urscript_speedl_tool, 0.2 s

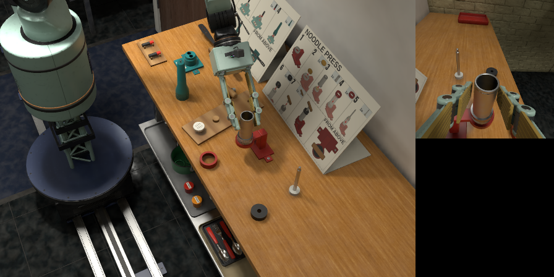R 123 1272 1090, 23 57 -78, -96 0 -28, 53. Camera 2241, 0 78 62, 100 0 0

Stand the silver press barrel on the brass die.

speedl(in_tool([0.000, 0.000, 0.000, 0.00, 0.00, 0.00]), a=5)
rq_move(174)
